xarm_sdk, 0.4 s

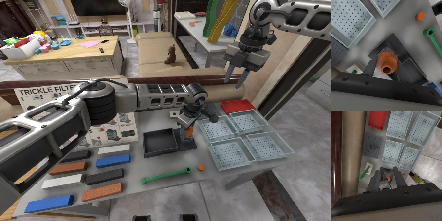R 498 -261 1050, 0 0 -100, -79 -61 0, 36. L 430 -109 842, 0 0 -100, -71 71 0, 49. Base. Camera 119 -2 1314, 67 -2 -74, -3 -100 0
right.set_servo_cartesian([498.1, -260.8, 1049.6, -179.8, 0.0, -52.2])
right.set_gripper_position(275)
left.set_servo_cartesian([429.7, -108.8, 841.5, 179.9, -0.2, -135.0])
left.set_gripper_position(378)
base.move(0.0, 0.0, 0.0)

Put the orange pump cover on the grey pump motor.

right.set_servo_cartesian([498.3, -260.6, 1050.1, -179.8, -0.1, -52.2])
left.set_servo_cartesian([430.2, -107.9, 841.4, 180.0, -0.2, -182.3])
left.set_gripper_position(346)
